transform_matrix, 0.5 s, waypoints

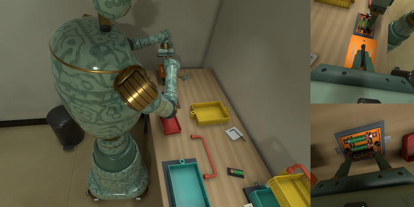R 413 39 64, 0 -1 -100, -40 -91 0, 69. L 512 212 125, -26 -60 -75, -91 41 -1, 9. Base. Camera -148 -610 861, 40 56 -73, 85 -53 7
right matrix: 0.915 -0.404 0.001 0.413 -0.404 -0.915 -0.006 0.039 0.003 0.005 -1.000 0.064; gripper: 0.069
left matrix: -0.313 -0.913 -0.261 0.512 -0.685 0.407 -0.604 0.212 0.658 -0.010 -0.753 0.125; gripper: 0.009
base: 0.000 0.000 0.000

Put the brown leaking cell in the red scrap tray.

right matrix: 0.915 -0.404 0.001 0.401 -0.404 -0.915 -0.005 0.041 0.003 0.004 -1.000 0.034
left matrix: -0.313 -0.913 -0.260 0.512 -0.685 0.407 -0.604 0.212 0.658 -0.011 -0.753 0.125; gripper: 0.000
